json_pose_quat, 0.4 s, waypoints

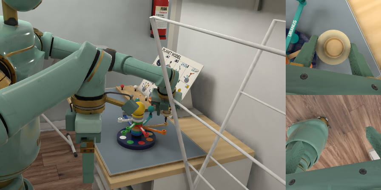R 338 -367 245, 0 0 -100, 0 -100 0, 110. L 632 119 125, 19 45 -87, 92 -39 0, 54. Base. Camera 353 -890 601, 16 92 -36, 99 -15 7
{"right": {"position": [0.338, -0.367, 0.245], "rotation": [0.000, -1.000, 0.000, -0.001], "gripper": 0.110}, "left": {"position": [0.632, 0.119, 0.125], "rotation": [0.142, -0.807, -0.532, -0.211], "gripper": 0.054}, "base": [0.000, 0.000, 0.000]}

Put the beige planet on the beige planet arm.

{"left": {"position": [0.636, 0.129, 0.124], "gripper": 0.044}}
